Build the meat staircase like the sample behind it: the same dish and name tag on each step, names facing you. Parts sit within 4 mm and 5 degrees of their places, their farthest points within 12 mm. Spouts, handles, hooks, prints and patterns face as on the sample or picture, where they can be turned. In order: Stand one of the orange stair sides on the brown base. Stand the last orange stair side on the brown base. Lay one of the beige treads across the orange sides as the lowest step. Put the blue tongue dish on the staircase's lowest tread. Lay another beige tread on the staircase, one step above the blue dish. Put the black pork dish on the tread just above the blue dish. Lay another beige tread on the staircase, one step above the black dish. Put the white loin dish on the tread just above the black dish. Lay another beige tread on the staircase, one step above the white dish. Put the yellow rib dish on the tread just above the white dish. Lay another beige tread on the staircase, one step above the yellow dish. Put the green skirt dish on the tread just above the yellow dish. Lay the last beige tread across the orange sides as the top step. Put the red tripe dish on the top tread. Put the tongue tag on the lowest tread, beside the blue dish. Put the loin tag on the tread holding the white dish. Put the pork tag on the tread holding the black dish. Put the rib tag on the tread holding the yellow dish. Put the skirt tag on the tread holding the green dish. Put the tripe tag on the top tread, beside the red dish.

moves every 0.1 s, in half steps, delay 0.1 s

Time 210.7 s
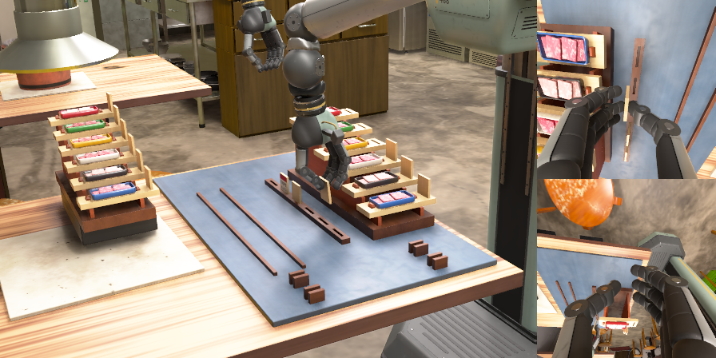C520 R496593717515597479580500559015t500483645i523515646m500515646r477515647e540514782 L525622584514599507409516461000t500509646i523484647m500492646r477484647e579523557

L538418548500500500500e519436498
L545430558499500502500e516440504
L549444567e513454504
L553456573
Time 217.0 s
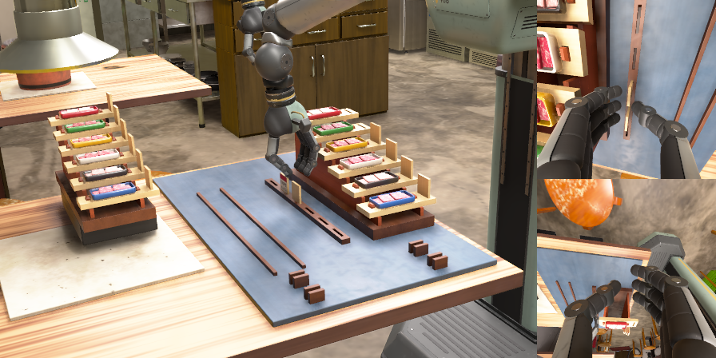C520 R496593717515597479580500559015t500483645i523515646m500515646r477515647e540514782 L511627610514599506409516461014t500517645i523484647m500485646r477484647e564521582

L503530499
L504532500
L503526499
L503520499
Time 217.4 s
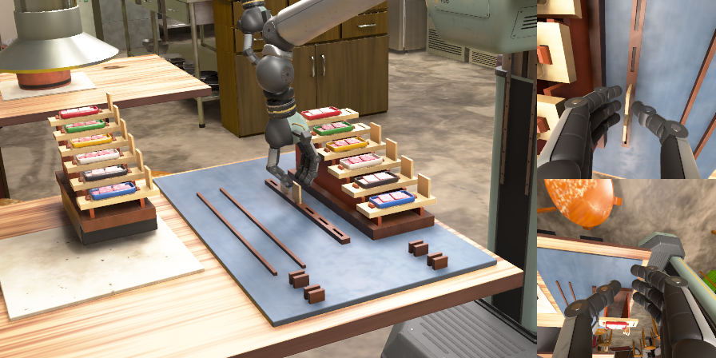C520 R496593717515597479580500559015t500483645i523515646m500515646r477515647e540514782 L511633609514599506409516461014t500517645i523484647m500485646r477484647e564525582

L503512499
L503504499
hold
hold
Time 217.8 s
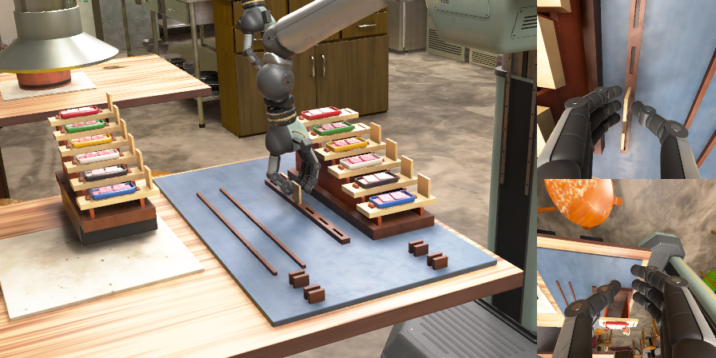C520 R496593717515597479580500559015t500483645i523515646m500515646r477515647e540514782 L511637609514599506409516461014t500517645i523484647m500485646r477484647e563527583

Lt500493500m500509499
hold
hold
hold
Lt500496500m500504500
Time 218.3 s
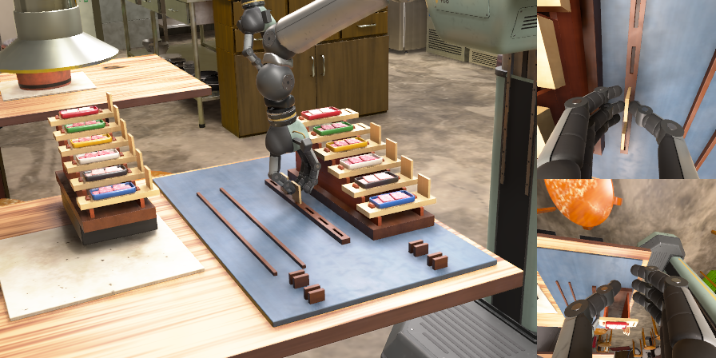C520 R496593717515597479580500559015t500483645i523515646m500515646r477515647e540514782 L511637609514599506409516461002t500512645i523484647m500491646r477484647e563527583

Lt500495499m500506499
Lt500494499m500509498
Lt500493498m500510496
L503500499t500493497m500512495
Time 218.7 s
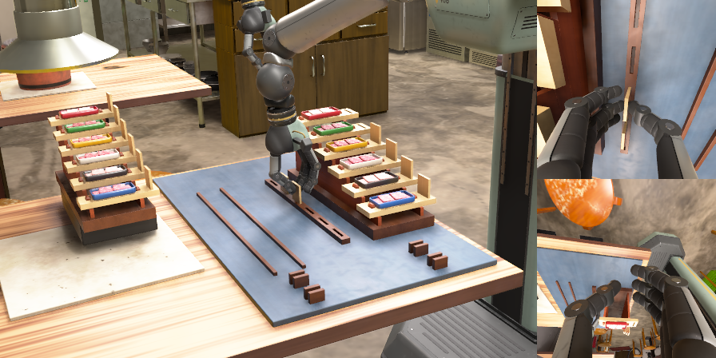C520 R496593717515597479580500559015t500483645i523515646m500515646r477515647e540514782 L511636609514599506409516461000t500510646i523484647m500492647r477484647e563527583

Lt500493496m500512494
hold
hold
L503482499
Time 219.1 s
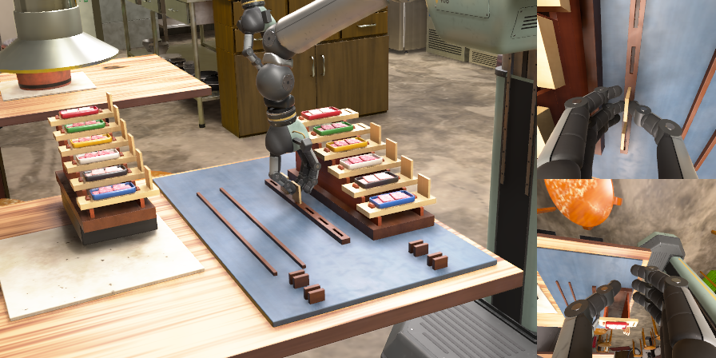C520 R496593717515597479580500559015t500483645i523515646m500515646r477515647e540514782 L511637609514599506409516461000t500510645i523484647m500493646r477484647e563527583

L504460500500498500500
L506432501
L510414503e510444494
L513400506e513432496
